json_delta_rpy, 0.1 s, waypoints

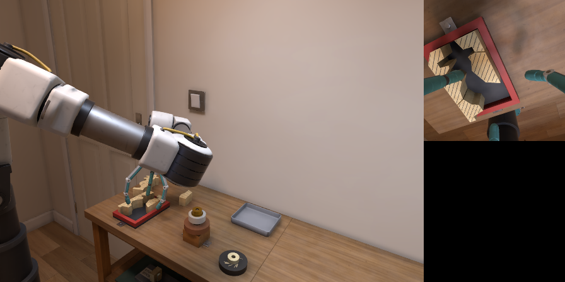R 415 -71 872, -20 7 -98, -70 -71 9, 104, tips 0 -58 200, 51 29 200, -51 29 200. Base. Camera -67 -821 1394, 70 64 -31, 68 -73 4

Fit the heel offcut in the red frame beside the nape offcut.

{"arm": {"position": {"x": 31.6, "y": -5.5, "z": 1.1}, "rotation": {"roll": 0.6, "pitch": -4.3, "yaw": 4.6}, "grip": 0.50, "thumb": {"thumb_x": 0.0, "thumb_y": 10.4, "thumb_z": 0.0}, "index": {"index_x": -8.7, "index_y": -5.1, "index_z": 0.0}, "middle": {"middle_x": 8.7, "middle_y": -5.1, "middle_z": 0.0}}, "base": {"forward": 0.0, "left": 0.2, "turn_left": 0.0}}
